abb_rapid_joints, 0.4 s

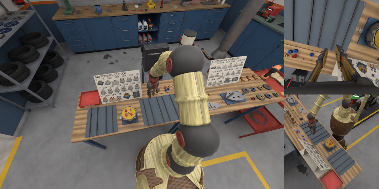R joints 2 12 37 95 1 36 -20, 556 -14 124, 0 1 -100, -30 95 1, 28. Torso joints 321. Base. Camera 48 178 926, 55 -11 -83, -20 -98 0
MoveAbsJ [2.0,12.1,36.9,94.6,1.1,36.4,-20.2], vmax, fine, tool0;
g_MoveTo 28.2;
Set_torso [321.3];
Set_base [0.0,0.0,0.0];

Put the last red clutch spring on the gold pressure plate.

MoveAbsJ [10.0,21.4,34.3,84.7,0.2,39.2,-27.6], vmax, fine, tool0;
